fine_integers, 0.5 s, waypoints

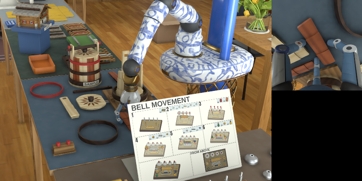R 530 194 15, -1 1 -100, 33 -94 -1, 68, tips 0 -42 147, 36 21 146, -36 21 147. Base. Camera 1337 1449 899, -50 -75 -44, -84 53 4
52971,19395,1513,-30901,-5248,74,6825,0,-4248,14652,3642,2074,14618,-3626,2117,14677,0,0,0

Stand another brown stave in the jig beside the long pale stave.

52969,19470,1501,-30898,-5257,63,5337,0,-3776,14658,3378,1980,14623,-3237,1898,14684,18,-7,-1
